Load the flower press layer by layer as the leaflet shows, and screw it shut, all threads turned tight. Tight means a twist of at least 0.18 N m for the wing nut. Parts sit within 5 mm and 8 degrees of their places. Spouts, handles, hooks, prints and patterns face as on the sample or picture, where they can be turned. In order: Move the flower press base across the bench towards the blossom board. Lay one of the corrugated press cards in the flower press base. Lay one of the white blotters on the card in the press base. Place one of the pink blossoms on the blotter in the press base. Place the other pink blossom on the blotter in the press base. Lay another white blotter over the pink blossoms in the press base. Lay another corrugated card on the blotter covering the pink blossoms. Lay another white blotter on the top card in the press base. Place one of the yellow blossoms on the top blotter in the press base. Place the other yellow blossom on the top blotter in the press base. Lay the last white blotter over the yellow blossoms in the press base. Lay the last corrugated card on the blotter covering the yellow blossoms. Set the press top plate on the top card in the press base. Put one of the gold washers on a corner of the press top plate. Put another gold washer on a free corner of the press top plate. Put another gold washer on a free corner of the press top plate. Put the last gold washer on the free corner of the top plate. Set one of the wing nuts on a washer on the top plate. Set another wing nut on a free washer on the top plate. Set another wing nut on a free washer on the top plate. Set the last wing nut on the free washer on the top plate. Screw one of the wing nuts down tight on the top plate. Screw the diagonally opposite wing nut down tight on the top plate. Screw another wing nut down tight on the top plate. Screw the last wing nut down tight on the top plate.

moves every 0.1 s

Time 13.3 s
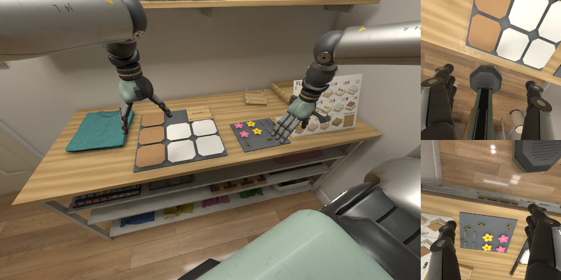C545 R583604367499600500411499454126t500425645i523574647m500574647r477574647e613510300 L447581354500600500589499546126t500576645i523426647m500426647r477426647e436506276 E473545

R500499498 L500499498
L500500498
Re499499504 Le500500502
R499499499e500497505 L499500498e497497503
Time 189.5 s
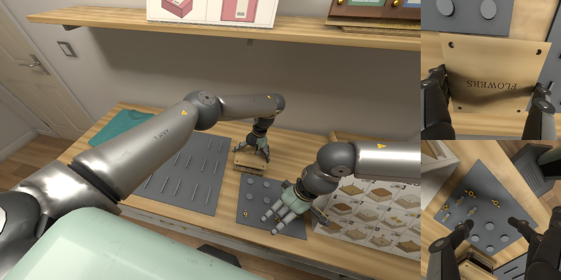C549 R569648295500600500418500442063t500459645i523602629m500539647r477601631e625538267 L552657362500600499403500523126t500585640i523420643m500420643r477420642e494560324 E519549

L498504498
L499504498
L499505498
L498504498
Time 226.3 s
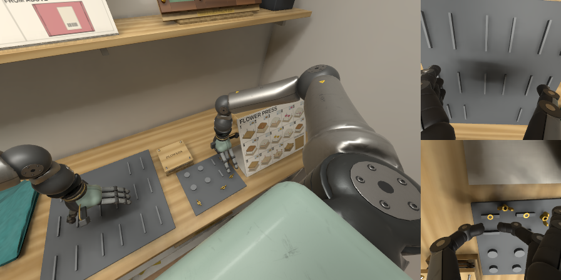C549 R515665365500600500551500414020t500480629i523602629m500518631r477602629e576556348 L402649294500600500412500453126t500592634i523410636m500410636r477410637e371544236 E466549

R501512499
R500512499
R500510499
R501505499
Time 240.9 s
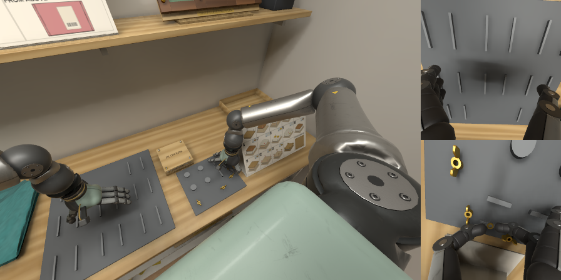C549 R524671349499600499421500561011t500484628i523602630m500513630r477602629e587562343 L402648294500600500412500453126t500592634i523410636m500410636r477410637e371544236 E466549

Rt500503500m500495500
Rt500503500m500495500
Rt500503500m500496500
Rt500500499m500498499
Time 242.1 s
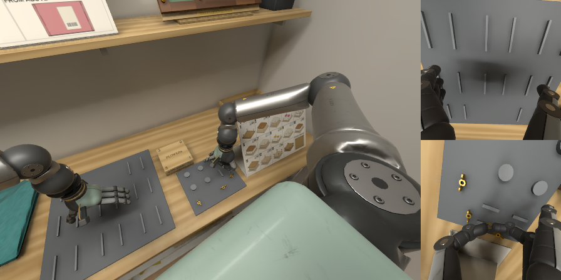C549 R516661346500600499419500558005t500486629i523591638m500509631r477590639e583559345 L402648294500600500412500453126t500592634i523410636m500410636r477410637e371544236 E466549

R482493499500485500500m500494497r500496502
R486496502500483500500
R486496503500482500500i500497502r500496502e482495507
R486496504501482500500i500495503r500496502
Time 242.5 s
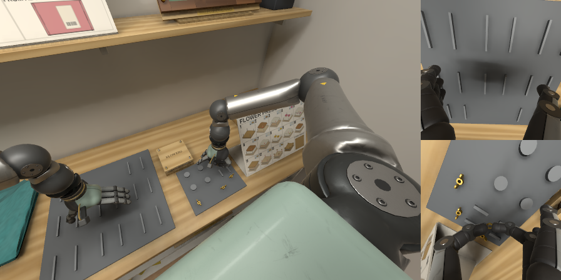C549 R508658347499600499406500533005t500486629i523589640m500509631r477585641e576557348 L402648294500600500412500453126t500592634i523410636m500410636r477410637e371543236 E466549

R486496504501481500500
R486496503500481500500
R486497504500482500500
R486497504500482500500i500498501
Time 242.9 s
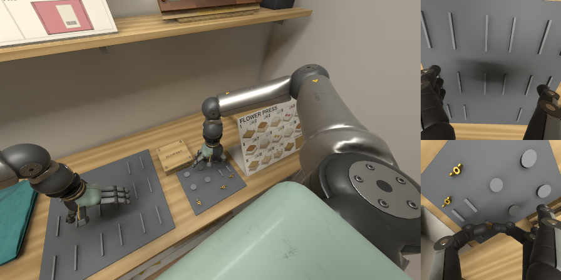C549 R503657349500600499400500508005t500486629i523586642m500509631r477583643e570556350 L402648294500600500412500453126t500592634i523410636m500410636r477410637e371543236 E466549

R486496504500482500500
R486496503500482500500
R486496503500483500500
R486496504501482501500i500498501e485495503
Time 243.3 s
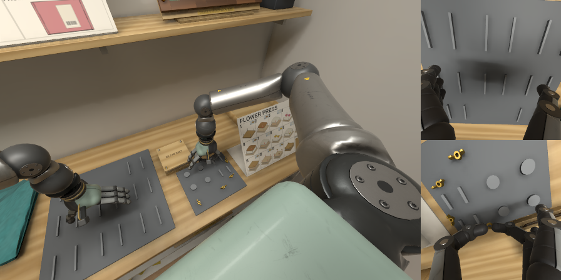C549 R496656352500600499403499478005t500486629i523584642m500509631r477583643e564555351 L402648294500600500412500453126t500592634i523410636m500410636r477410637e371543236 E466549

R487496504501482501500e484493504
R487497504500482500500e483496503
R486497504500482500500
R486496504500482500500
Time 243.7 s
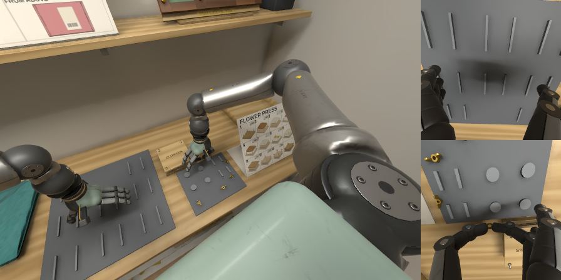C549 R490655354499600499413499451005t500486629i523583643m500509631r477583643e558553352 L402649294500600500412500453126t500592634i523410636m500410636r477410637e371544236 E466549

R487496504500482500500
R487497503500482500500
R487497503501483500500
R486496504501482500500
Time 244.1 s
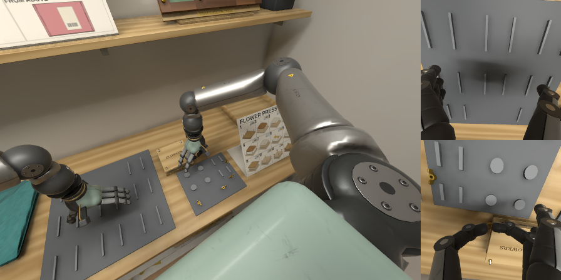C549 R484654356499600499429499429005t500486629i523583643m500509631r477583643e552552353 L402649294500600500412500453126t500592634i523410636m500410636r477410637e371544236 E466549

R486496504500482500500
R486496504500482500500
R486496504500482500500e483495500
R487498503500484500500e484494500
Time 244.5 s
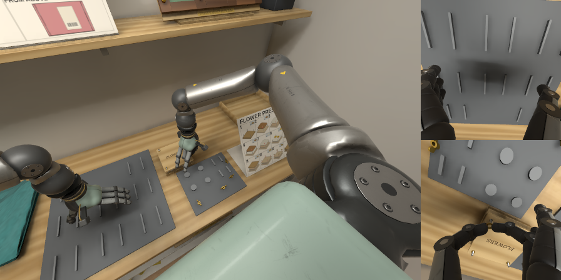C549 R478653358500600499448499414005t500486629i523583643m500509631r477583643e545550353 L402649294500600500412500453126t500592634i523410636m500410636r477410637e371544236 E466549

R489502502500486500500
R494506501500491500500
R498511500
R500510500
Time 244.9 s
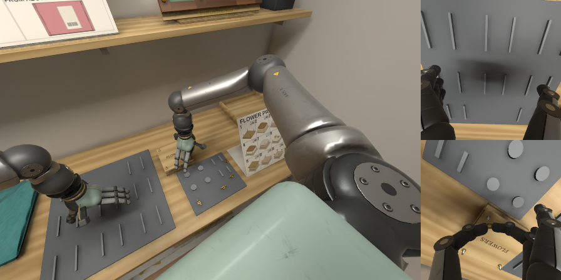C549 R475656359500600499461499408005t500486629i523583643m500509631r477583643e541551352 L402648294500600500412500453126t500592634i523410636m500410636r477410637e371543236 E466549

R501505499
hold
hold
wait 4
R501504500
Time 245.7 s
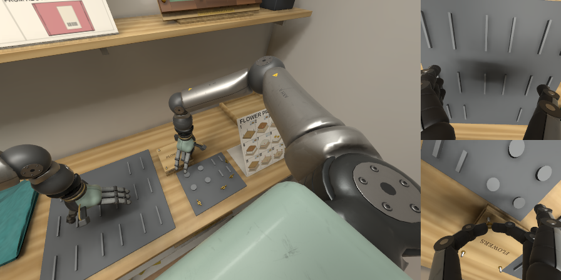C549 R475657359500600499461499408005t500486629i523583643m500509631r477583643e541551352 L402648294500600500412500453126t500592634i523410636m500410636r477410637e371543236 E466549

R501508501
R501509500
R500506500
R501503499
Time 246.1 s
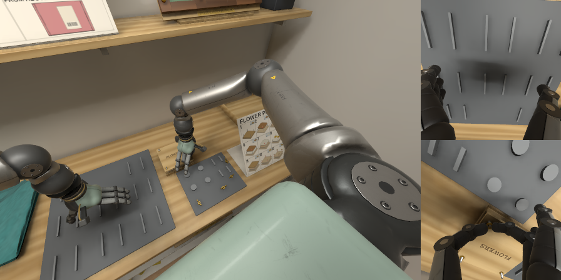C549 R475661359500600499461499408005t500486629i523583643m500509631r477583643e540553352 L402648294500600500412500453126t500592634i523410636m500410636r477410637e371543236 E466549

hold
hold
R500499499
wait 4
Rt500502499m500497498
Rt500499500m500499500
Rm500501500
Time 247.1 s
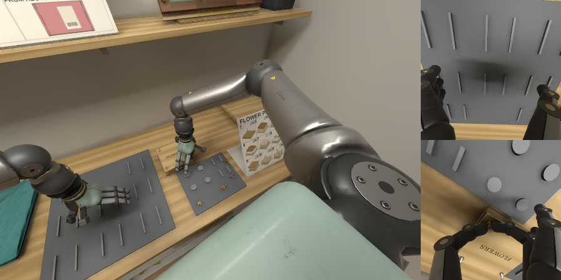C549 R475661359500600499461499408005t500486629i523583643m500509631r477583643e540554352 L402648294500600500412500453126t500592634i523410636m500410636r477410637e371543236 E466549

Rt500499500
Rt500498500i500504498m500504500r500504498
R501498499t500495500i500511493m500507500r500511493
R501491499t500492500i500513491m500510500r500513491
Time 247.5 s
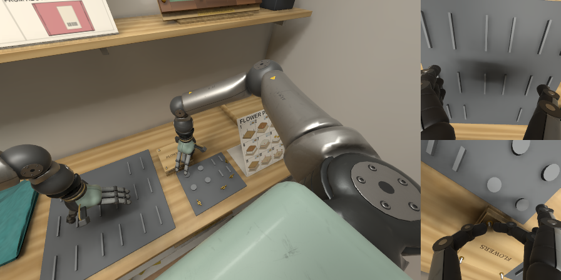C549 R475661359500600499461499408009t500484629i523585642m500511631r477585642e540554352 L402648294500600500412500453126t500592634i523410636m500410636r477410637e371543236 E466549

R501484498i500513491r500512492
R503480489500502500500t500496500i500510493m500505500r500510493
R507482478500505500500t500499500i500506495r500506495
R511492464501509500500r500503497
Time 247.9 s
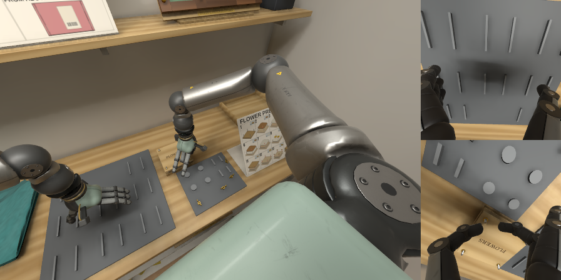C549 R476654354499600499458499409024t500478629i523600631m500520631r477601630e544550352 L402648294500600500412500453126t500592634i523410636m500410636r477410637e371543236 E466549

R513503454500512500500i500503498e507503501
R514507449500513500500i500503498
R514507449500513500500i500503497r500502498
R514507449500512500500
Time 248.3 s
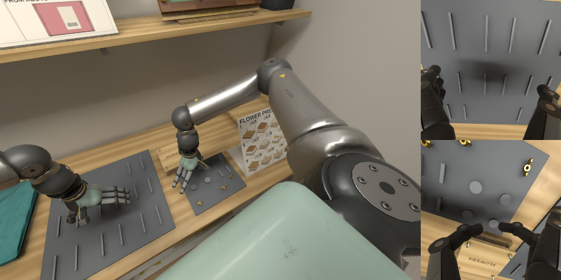C549 R482656333499600500441499419024t500478629i523602630m500520631r477598633e546553353 L402649294500600500412500453126t500592634i523410636m500410636r477410637e371544236 E466549

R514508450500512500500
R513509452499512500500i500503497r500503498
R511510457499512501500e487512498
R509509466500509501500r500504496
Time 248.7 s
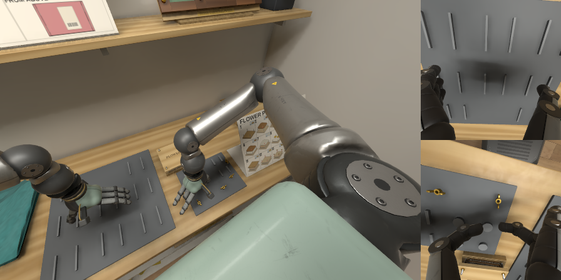C549 R487660313499600499428499431024t500478629i523600632m500520631r477599632e542559352 L402649294500600500412500453126t500592634i523410636m500410636r477410637e371544236 E466549

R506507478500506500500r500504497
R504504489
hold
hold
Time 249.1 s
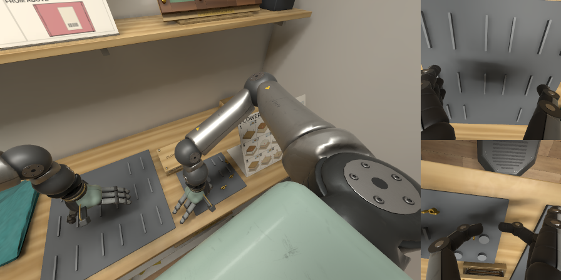C549 R489663307499600500424499435024t500478629i523600632m500520631r477602629e539562352 L402649294500600500412500453126t500592634i523410636m500410636r477410637e371544236 E466549

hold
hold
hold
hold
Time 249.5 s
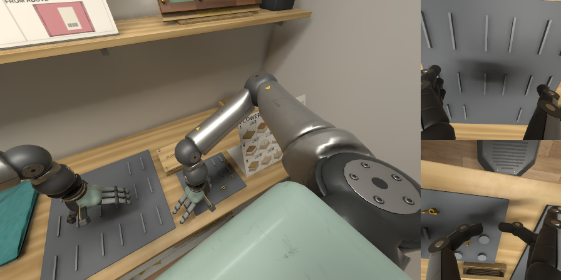C549 R489663307499600499424499435024t500478629i523600632m500520631r477602629e539562352 L402649294500600500412500453126t500592634i523410636m500410636r477410637e371544236 E466549

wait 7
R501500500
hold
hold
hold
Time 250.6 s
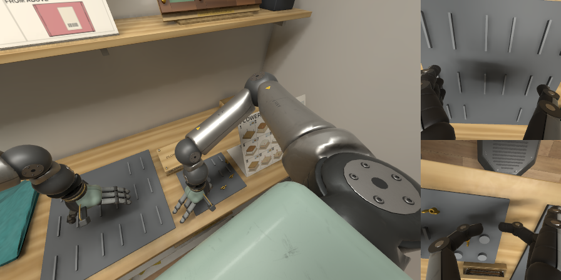C549 R489663307499600499424499435024t500478629i523600632m500520631r477602629e539562352 L402649294500600500412500453126t500592634i523410636m500410636r477410637e371544236 E466549

R501492499e498489501
R501484500500501500500e497477502
R502482508500508500500e506478502
R502485519500517500500
